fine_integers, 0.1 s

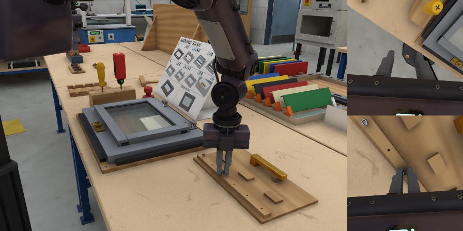R 260 -487 32, -1 0 -100, 50 -86 -1, 8. L 384 245 268, 0 1 -100, -1 -100 -1, 40. Base. Camera -361 -764 452, 76 53 -37, 57 -82 0
25995,-48710,3220,-30286,-8155,82,772,38418,24514,26774,-31360,160,38,3983,0,0,0

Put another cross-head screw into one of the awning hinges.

25989,-48645,5063,-30257,-8219,85,0,38410,24515,26784,-31374,160,32,3983,-1,2,3
